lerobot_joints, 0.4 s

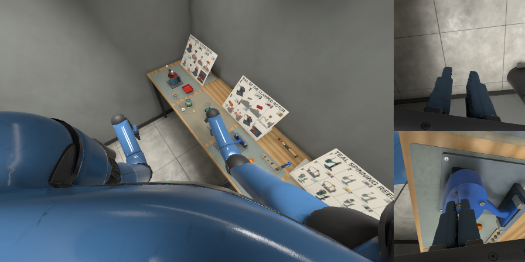R joints -27 28 58 -15 -102 139, 510 -58 121, -14 -34 -93, 92 -38 0, 7. L joints 43 9 91 0 -99 -13, 382 496 132, 0 0 -100, -50 86 0, 23. Torso joints 830. Base. Camera 95 14 936, 47 10 -88, 21 -98 0
{"right_j1.pos": -26.9, "right_j2.pos": 27.9, "right_j3.pos": 58.0, "right_j4.pos": -14.5, "right_j5.pos": -102.2, "right_j6.pos": 138.6, "right_grip.pos": 7, "left_j1.pos": 43.0, "left_j2.pos": 8.7, "left_j3.pos": 90.8, "left_j4.pos": 0.1, "left_j5.pos": -99.4, "left_j6.pos": -12.8, "left_grip.pos": 25, "t1.pos": 830.1, "forward.pos": 0.0, "left.pos": 0.0, "turn_left.pos": 0.0}

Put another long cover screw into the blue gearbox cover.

{"right_j1.pos": -26.9, "right_j2.pos": 28.2, "right_j3.pos": 56.7, "right_j4.pos": -14.4, "right_j5.pos": -101.3, "right_j6.pos": 138.8, "right_grip.pos": 5, "left_j1.pos": 43.0, "left_j2.pos": 8.7, "left_j3.pos": 90.8, "left_j4.pos": 0.1, "left_j5.pos": -99.3, "left_j6.pos": -12.8, "left_grip.pos": 25, "t1.pos": 830.2, "forward.pos": 0.0, "left.pos": 0.2, "turn_left.pos": 0.0}
